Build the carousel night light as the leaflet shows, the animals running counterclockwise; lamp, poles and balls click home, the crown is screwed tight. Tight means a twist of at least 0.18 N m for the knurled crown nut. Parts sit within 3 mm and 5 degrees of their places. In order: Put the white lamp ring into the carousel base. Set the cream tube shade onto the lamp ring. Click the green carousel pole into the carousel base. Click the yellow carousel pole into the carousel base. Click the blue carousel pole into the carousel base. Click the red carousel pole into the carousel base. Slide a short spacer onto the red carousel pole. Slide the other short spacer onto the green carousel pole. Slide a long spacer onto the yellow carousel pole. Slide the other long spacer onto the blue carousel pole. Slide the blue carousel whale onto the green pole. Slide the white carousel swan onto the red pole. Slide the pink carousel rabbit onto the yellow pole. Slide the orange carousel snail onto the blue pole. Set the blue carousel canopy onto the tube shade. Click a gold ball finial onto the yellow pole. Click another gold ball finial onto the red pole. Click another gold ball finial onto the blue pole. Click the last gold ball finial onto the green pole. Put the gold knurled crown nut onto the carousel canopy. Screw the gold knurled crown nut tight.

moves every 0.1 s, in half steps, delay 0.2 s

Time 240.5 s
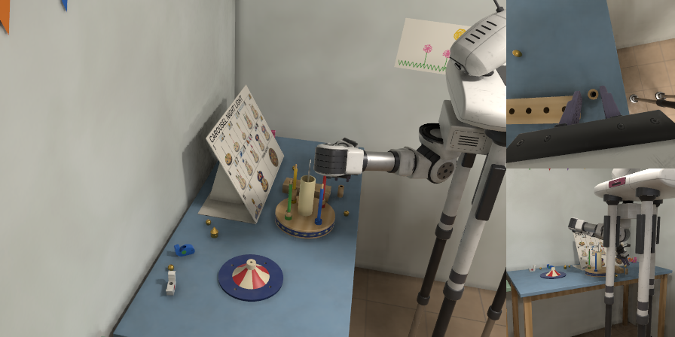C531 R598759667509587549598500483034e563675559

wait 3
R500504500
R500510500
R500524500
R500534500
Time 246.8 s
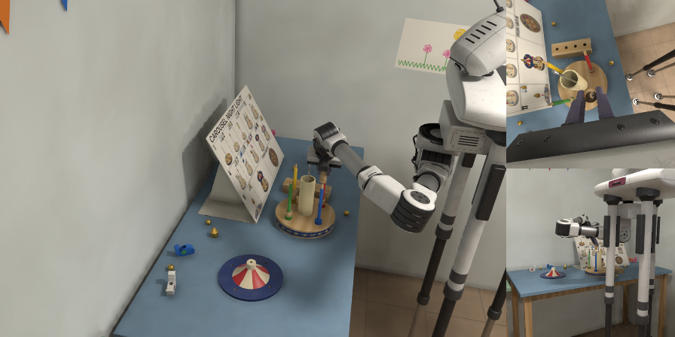C531 R568716607511587549597500477020e608679502

R500512500
R500514500
R500518500
R500520500
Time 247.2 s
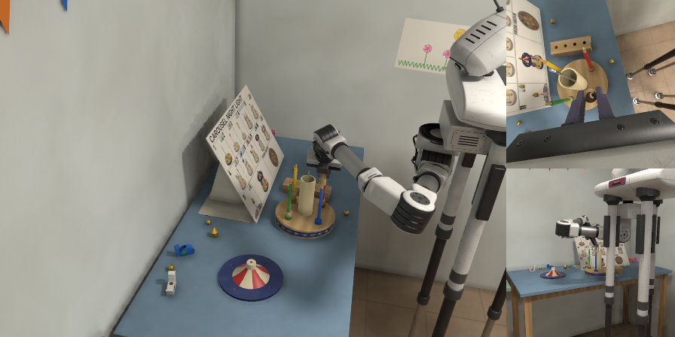C531 R568719607511587548597500477020e608680502

R500520500
R500516500
R500512500
R500512500
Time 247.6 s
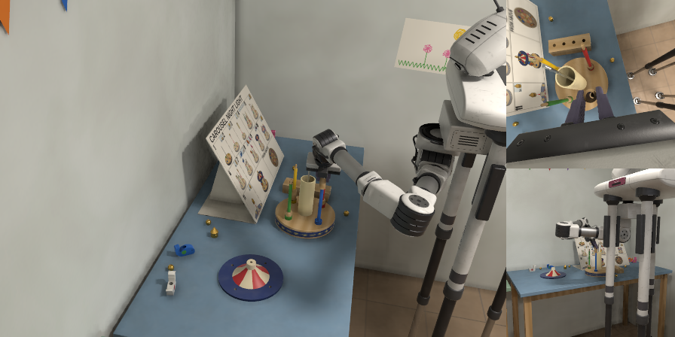C531 R568723607511587548597500477020e608682502

hold
hold
R500502500
hold
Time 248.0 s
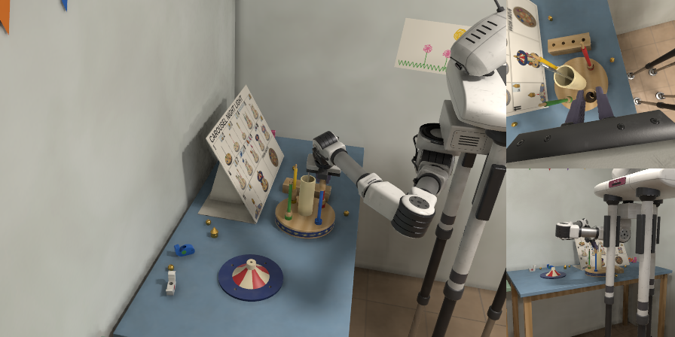C531 R568724607511587548597500477020e608683502

R500500500
R500506500
R500514500
R500530500
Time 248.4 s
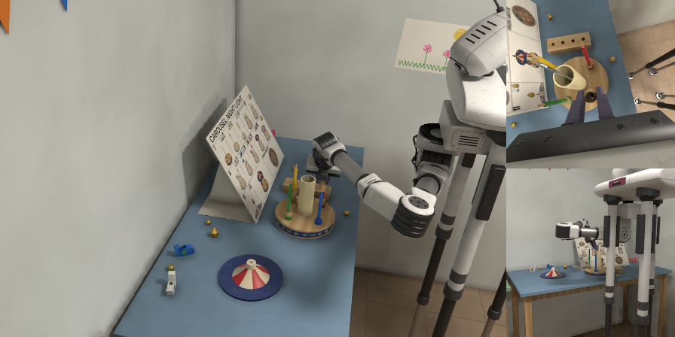C531 R568724607511587548597500477020e608683502

R500550500
R499566499
R499574499
R500574500500500500500
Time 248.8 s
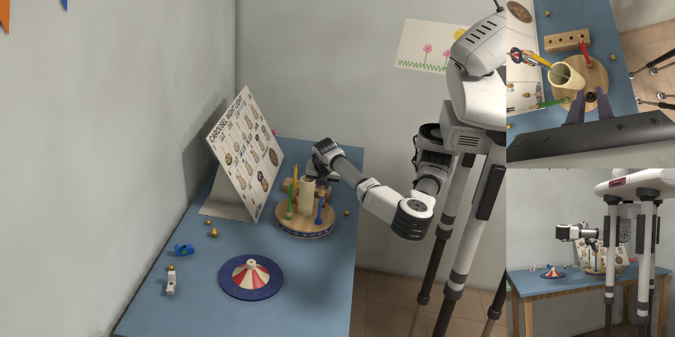C531 R568731607511587548597500477020e608686502

R499570499
R499564499
R499556499
R499542499
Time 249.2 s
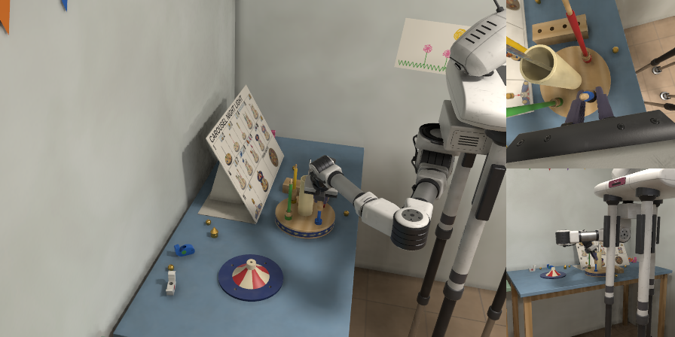C531 R568747607512587548597500477020e608694502

R499528499
R499516499
R499508499
hold
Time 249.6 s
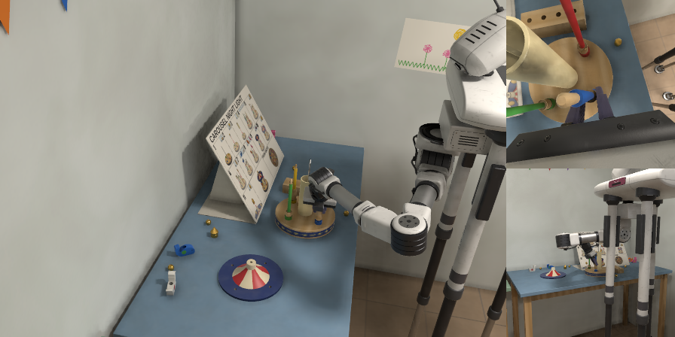C531 R568756607511587548597500477020e609698502

hold
R499502499500500500514
hold
hold
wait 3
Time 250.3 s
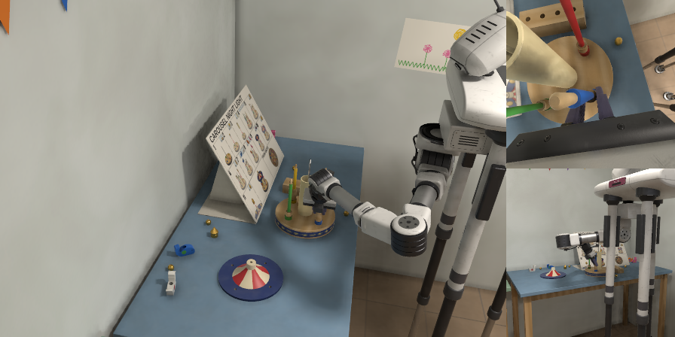C531 R568757607511587548597500477021e609698502

hold
R500496500
R499488496
R498478489
R494466481
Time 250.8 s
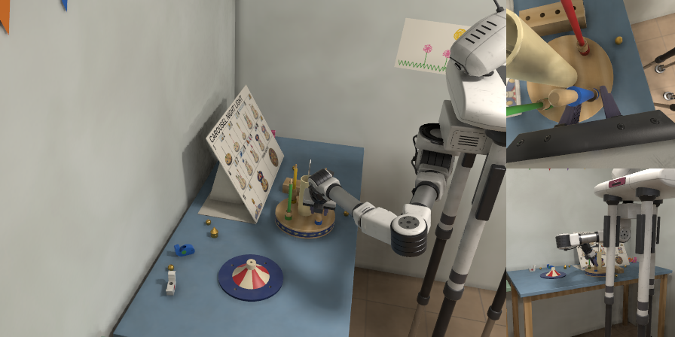C531 R568757606511587548597500477034e609698502

R493456474
R486452472500496500500
R475452469500490500500
R456462469503480500508
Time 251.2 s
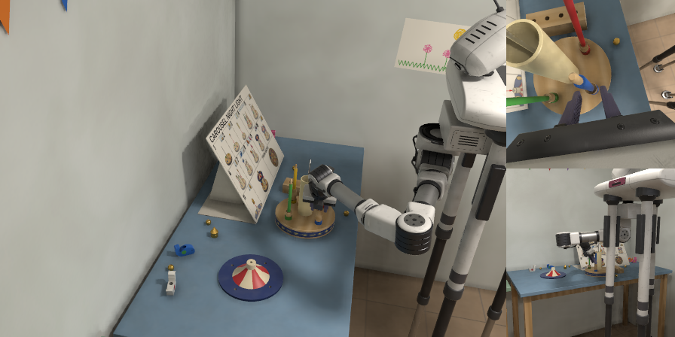C531 R567750603511587548597500477034e611695500

R436478474503468500500
R419496479504460499500
R408508481506454500500
R400518482506448500500
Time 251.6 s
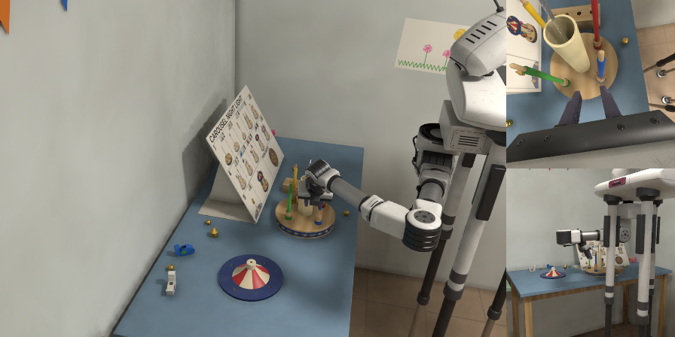C531 R558742596504586551600501492034e615691499

R393520483507444502500
R389522481505440503500
R386522478505440503500
R386522478505440503500
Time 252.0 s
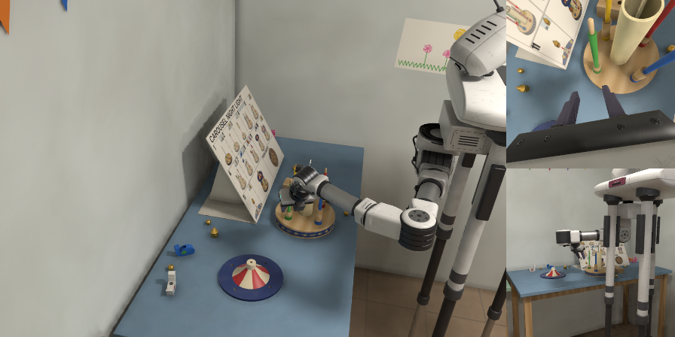C531 R537745592485584552596500528042e611692500

R388522477504440504500
R388522477503440506500
R389522476504440507500
R391522474504442507500
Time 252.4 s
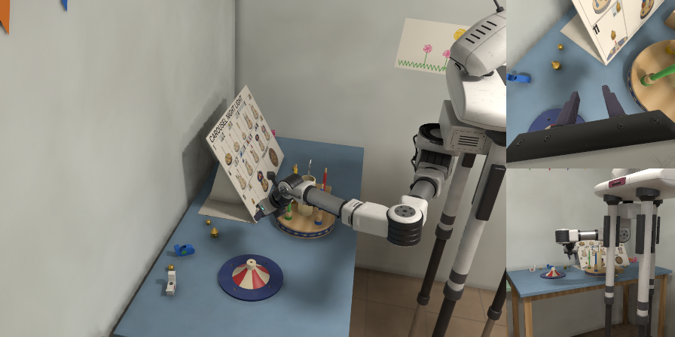C531 R513750587462582543575500567042e603691504

R397520475503444506500
R398520476501444507500
R397522475501442507500
R394524475501440507500
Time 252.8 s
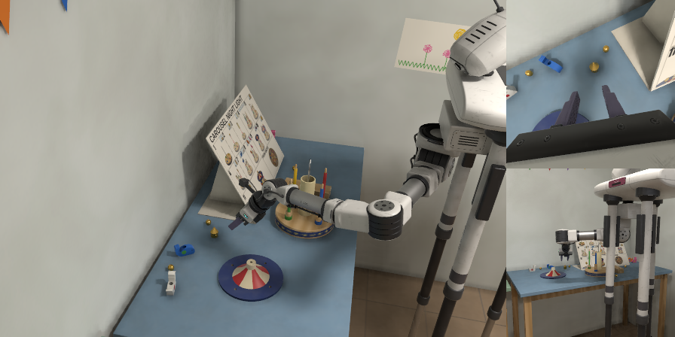C531 R492753582446579528545500589042e592693512

R394524472498440507500
R401520473498444507500
R412518477498450507500
R427516482497458505500
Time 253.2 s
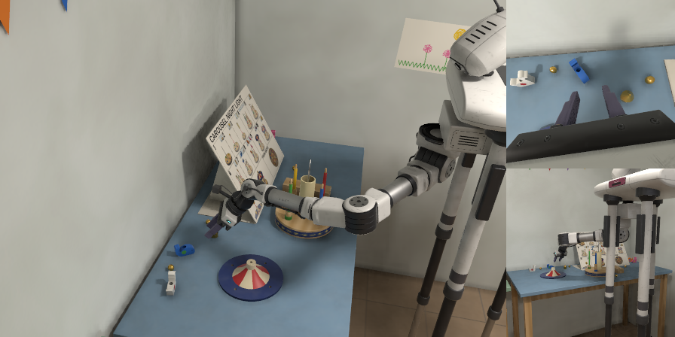C531 R467759576435576499499500600042e579699526

R444512486498466504500
R461506489498476504500
R479504495500486503500
hold
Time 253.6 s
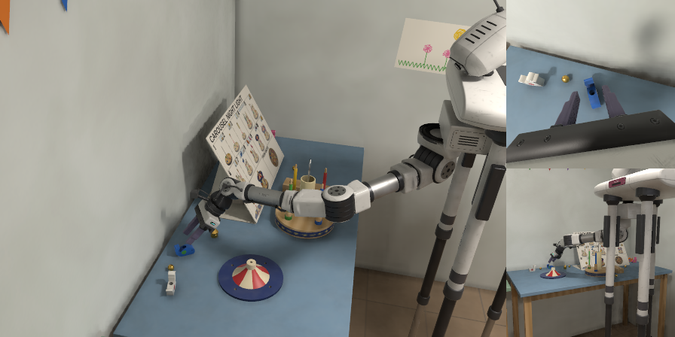C531 R451762571436574478468500595042e568703545

R499502499
hold
R500500500
hold
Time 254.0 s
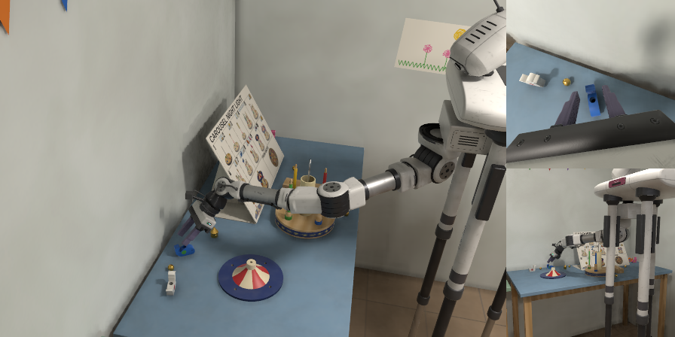C531 R449762570437573474462499592042e566703549

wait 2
R500504500
R500510500
R501526499
R504538499
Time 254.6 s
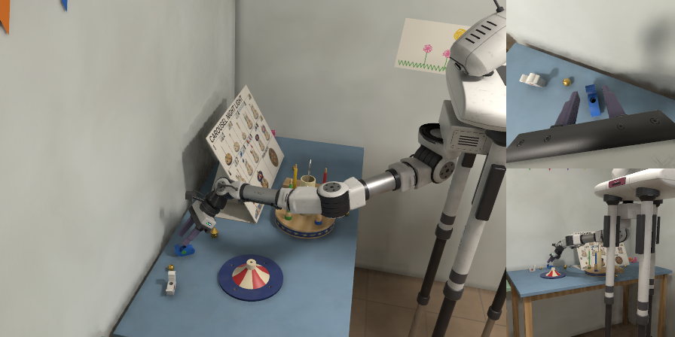C531 R449763570437573474462500592042e566703549

R503542500
R500538500
R500530500
R500520500
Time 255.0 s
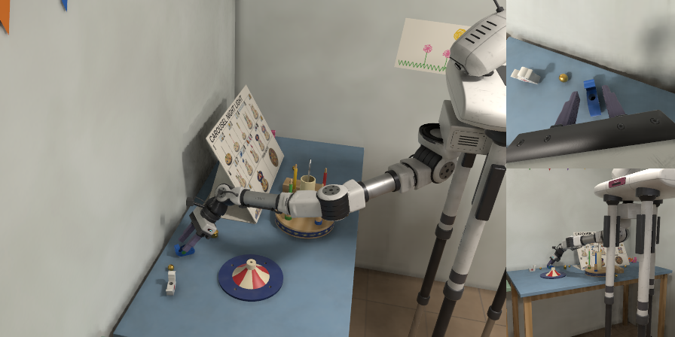C531 R449770570437573474462499592042e567707550

R500512500
R500506500
R500502500
R500500500500498500460
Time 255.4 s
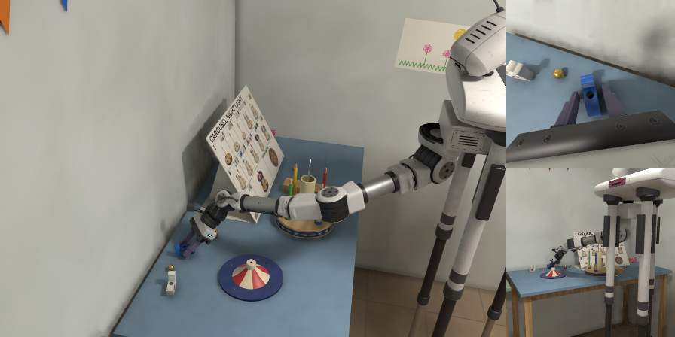C531 R449774570437573474462499593042e567709552

R501500499500498500460
R500500500500500500460
R500500500500500500460
R500500500
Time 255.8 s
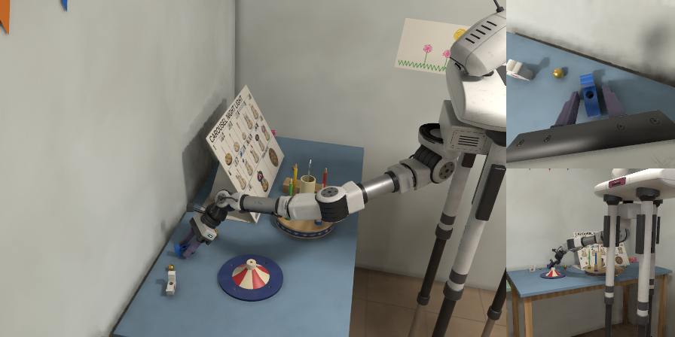C531 R449775570437573474461499592042e567710552

hold
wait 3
R500498500
R500492500
R503484500500502500500
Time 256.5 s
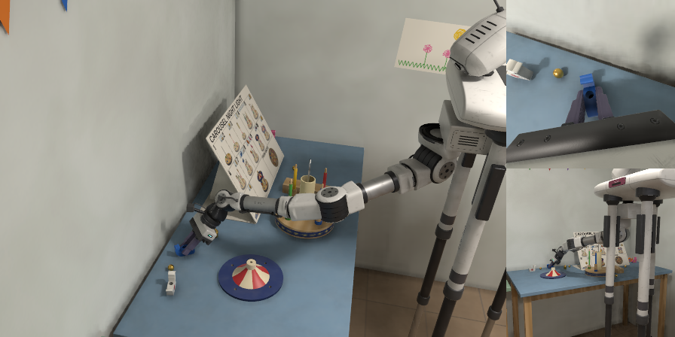C531 R449775570437573474461499592019e567710552

R511474503500506500500
R521466508500510500500
R537456518500520500500
R554450524500528500500
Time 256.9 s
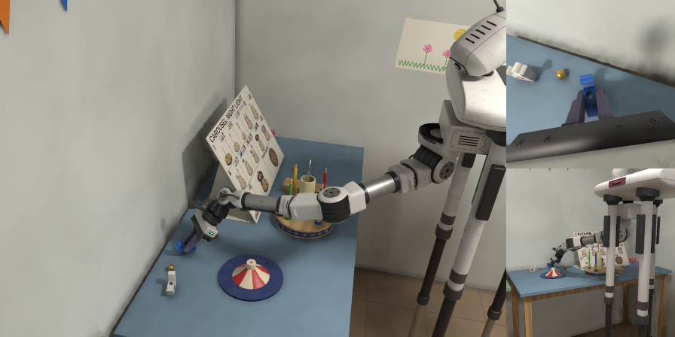C531 R451771571436573476464500593019e567708549

R569448526500534500500
R576450531500536500500
R585450534500540500500e549462423
R587450537499542499500e552456429
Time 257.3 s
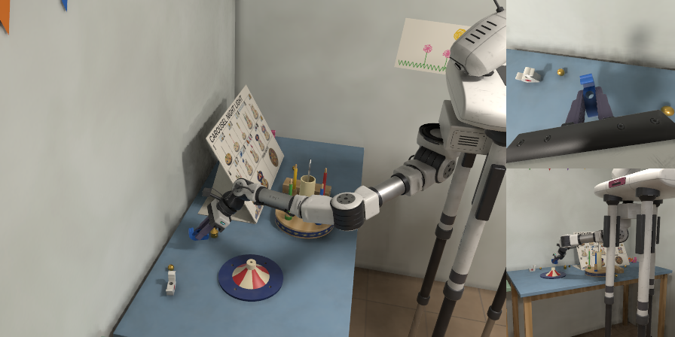C531 R463760576432573489484500599019e574703534

R589450536500542497500
R586450536501542499500
R585452534501542499500
R585452534501540499500
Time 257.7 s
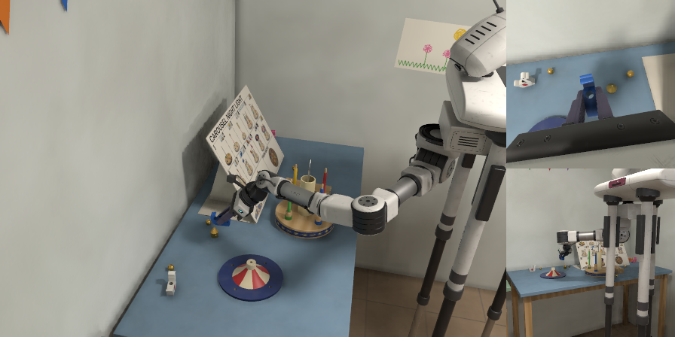C531 R482749583432573509514500599019e585695519

R589450536500542500500
R591448539500544500500
R592448536501542499500
R587448534501542499500e545456475
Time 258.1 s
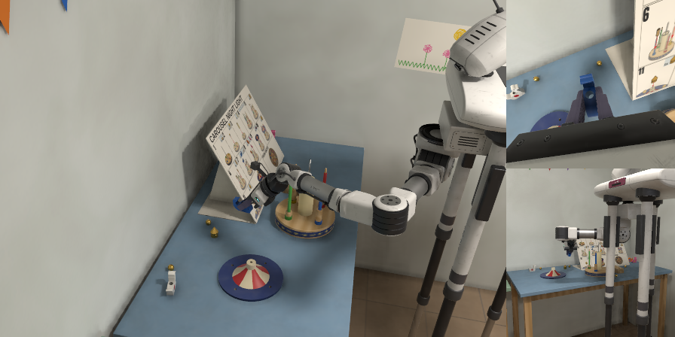C531 R500739591438573529543501590019e596687509

R590448535500542500500e545466475
R592448536500542500500e542478478
R585452531501540499500e535486485
R574460528501536499500e528496489
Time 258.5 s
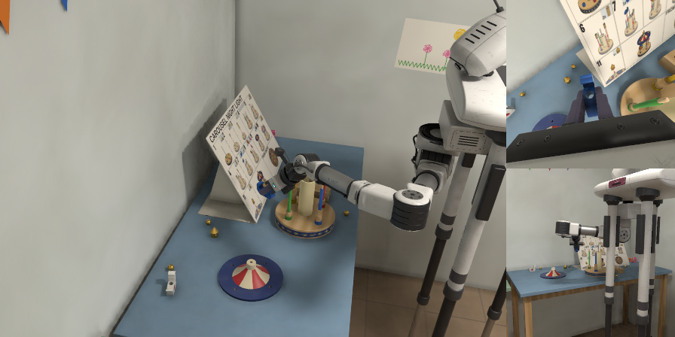C531 R517730597448573544565501576019e606679503

R557468521500528500500e519502491
R542476516500520500500
R523484511503512500500
R510494505
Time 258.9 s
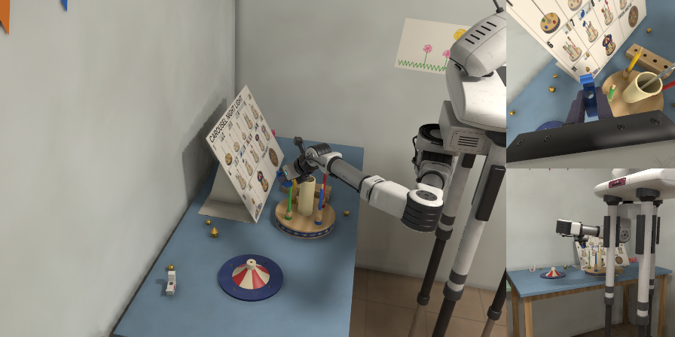C531 R534720604462573556583501556019e613677500

R501498501500502500500
R500498500
hold
hold
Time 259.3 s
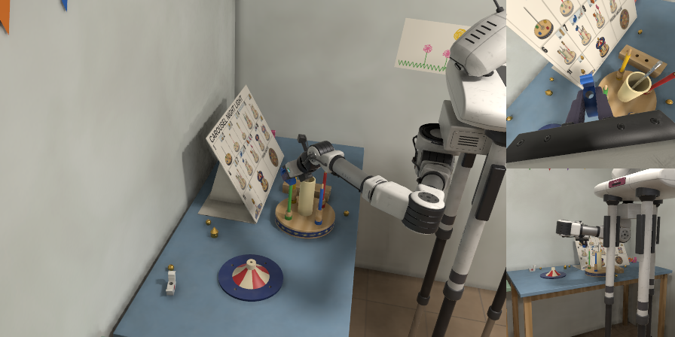C531 R536719605464573558585500553019e613678500

R500500500
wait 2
R501500504
R504502510
R508504517
R511504525
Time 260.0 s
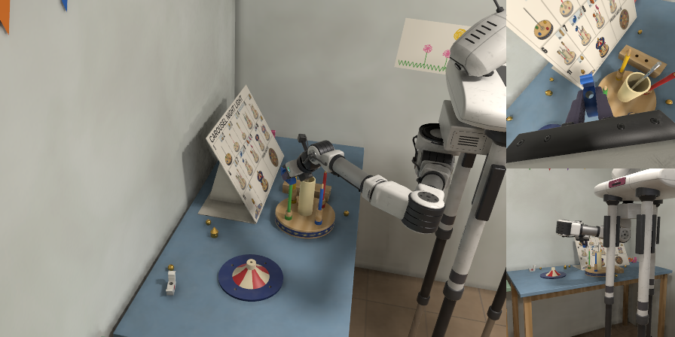C531 R537719605464573558585500553019e613678500

R515504529
R514506530
R511506525
R508508515499500499500
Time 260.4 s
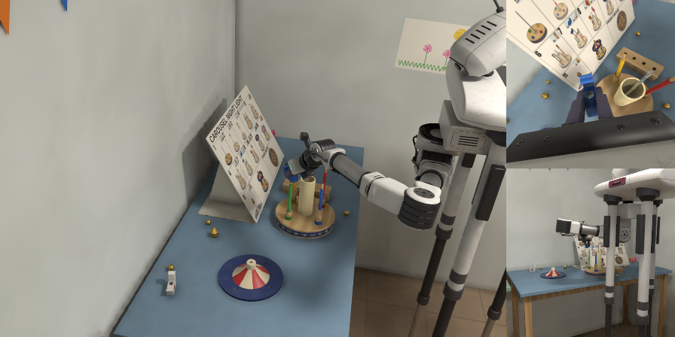C531 R539720610464573558585500553019e611676501

R503510506
R501510501
R500510500
R500514500
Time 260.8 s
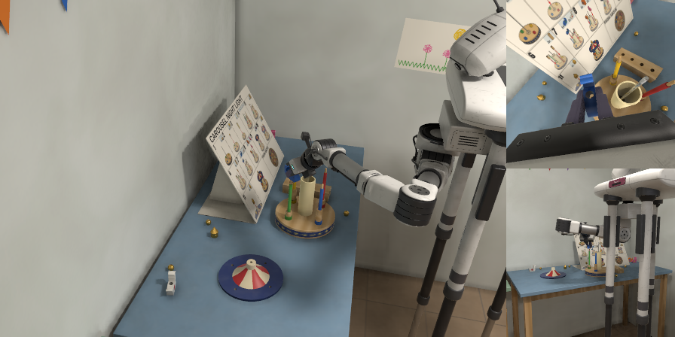C531 R540722613464574557585500553019e608675503

R500518500
R500520500
R500520500
R500520500
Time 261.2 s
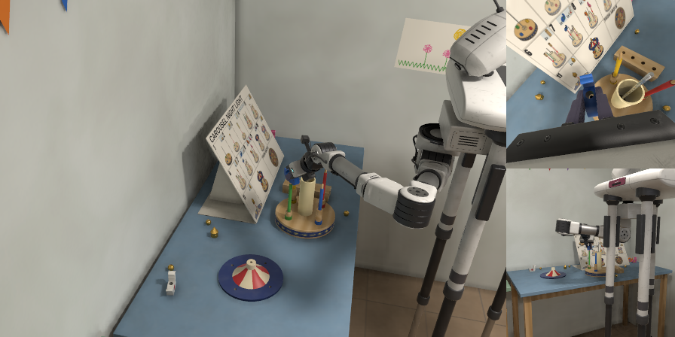C531 R540725613464574557585500553019e608676503

R500514500
R500508500
hold
hold
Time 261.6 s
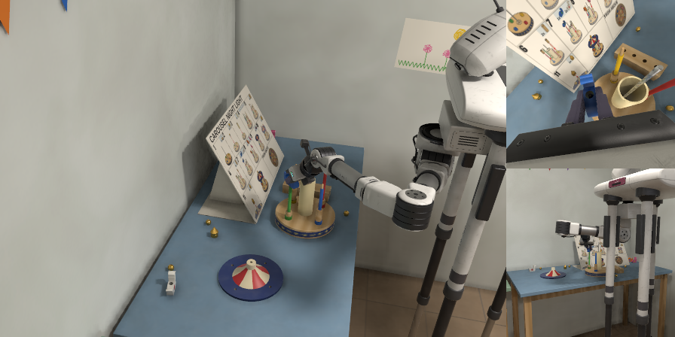C531 R540729613464574558585500553019e608678503

hold
R499504499
R499512499
R500526500
R500540500
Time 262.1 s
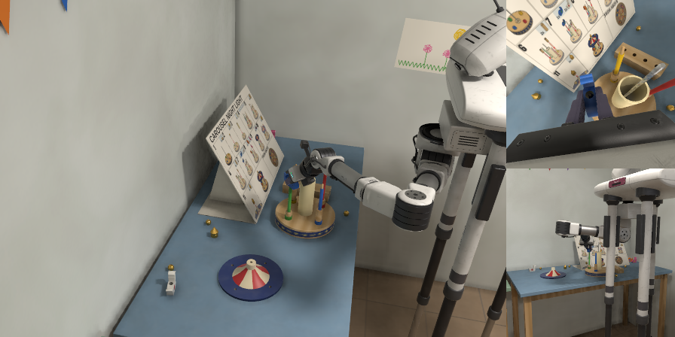C531 R540730613464574557585500553019e607679503

R500554500
R500564500
R501570499
R500570497
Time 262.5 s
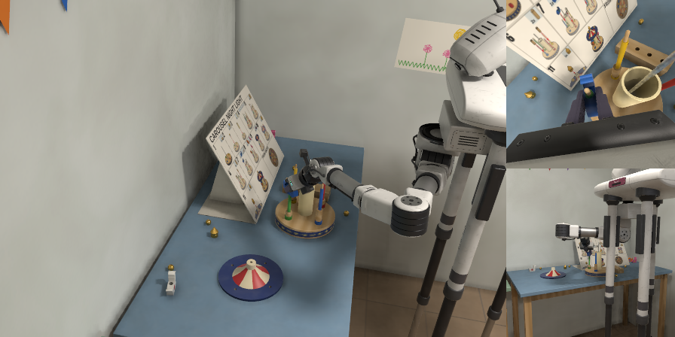C531 R540737613464574558585500553019e607683503

R500560497
R500548500
R500534500
R501520499
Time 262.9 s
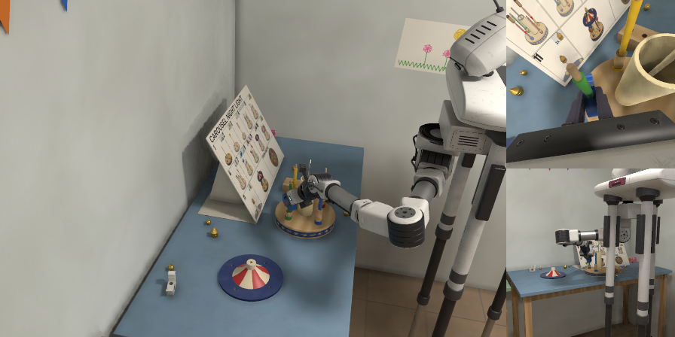C531 R540753613464573558585500553019e606692503

R501510499
hold
R499502499
hold
